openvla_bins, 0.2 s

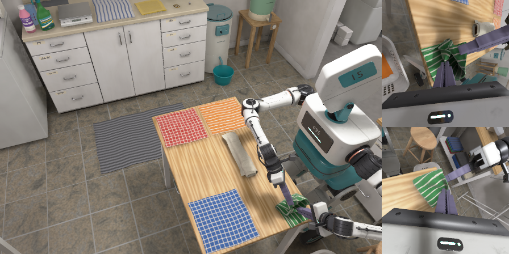R 443 332 1291, 45 87 20, -27 34 -90, 2. L 495 377 1308, -23 5 97, -25 -97 -1, 2. Base. Camera 2077, 1 -66 -75

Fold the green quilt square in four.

130 136 129 124 129 129 2 130 138 131 131 128 128 0 128 128 128
